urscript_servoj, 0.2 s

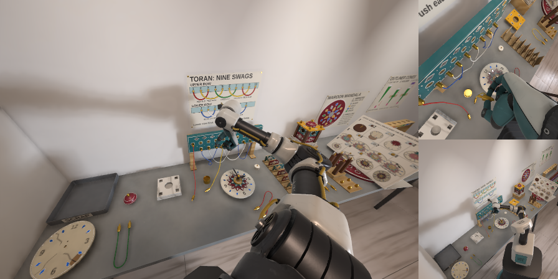R joints 13 73 108 72 -105 133, 406 -495 270, 32 47 -82, -32 -76 -56, 2, tips 18 34 106, 20 57 108, 7 45 63, -10 43 56, -22 42 51. Torso joints 417. Base. Head -45 35. Camera 56 -69 717, 58 -58 -58, -71 -71 0
servoj([0.2191, 1.2787, 1.8838, 1.2550, -1.8317, 2.3195])
rq_move(250)
set_thumb([0.018, 0.034, 0.106])
set_index([0.020, 0.057, 0.108])
set_middle([0.007, 0.045, 0.063])
set_ring([-0.010, 0.043, 0.056])
set_little([-0.022, 0.042, 0.051])
set_torso([0.417])
set_base([0.000, 0.000, 0.0000])
set_head([-0.7843, 0.6101])

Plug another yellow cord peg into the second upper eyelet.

servoj([0.2072, 1.2421, 1.8307, 1.1376, -1.8297, 2.4376])
rq_move(255)
set_thumb([0.019, 0.043, 0.102])
set_index([0.021, 0.048, 0.103])
set_middle([0.007, 0.045, 0.062])
set_ring([-0.010, 0.043, 0.055])
